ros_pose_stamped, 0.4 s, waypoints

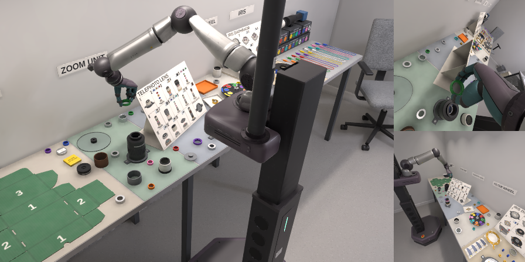R 615 145 252, 0 0 -100, 18 -98 0, 37, tips 15 20 124, 24 72 126, 6 72 125, -10 41 57, -22 41 52. Base. Camera -536 944 1056, 55 -61 -57, -72 -69 3
pose: {position: {x: 0.6151, y: 0.1449, z: 0.2524}, orientation: {x: 0.996, y: 0.093, z: 0.002, w: 0.001}}
gripper: {position: 0.0372}
thumb: {thumb_x: 0.0153, thumb_y: 0.0199, thumb_z: 0.1243}
index: {index_x: 0.0235, index_y: 0.0718, index_z: 0.1256}
middle: {middle_x: 0.0063, middle_y: 0.0725, middle_z: 0.1253}
ring: {ring_x: -0.0101, ring_y: 0.0415, ring_z: 0.0566}
little: {little_x: -0.0216, little_y: 0.0408, little_z: 0.0517}
base: {forward: 0.0000, left: 0.0000, turn_left: 0.000}

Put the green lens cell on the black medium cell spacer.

pose: {position: {x: 0.5143, y: 0.0768, z: 0.2424}, orientation: {x: 0.976, y: 0.216, z: 0.000, w: -0.001}}
gripper: {position: 0.0222}
thumb: {thumb_x: 0.0160, thumb_y: 0.0336, thumb_z: 0.1213}
index: {index_x: 0.0225, index_y: 0.0633, index_z: 0.1235}
middle: {middle_x: 0.0063, middle_y: 0.0648, middle_z: 0.1232}
ring: {ring_x: -0.0100, ring_y: 0.0430, ring_z: 0.0559}
little: {little_x: -0.0210, little_y: 0.0406, little_z: 0.0517}
base: {forward: 0.0001, left: 0.0006, turn_left: 0.000}
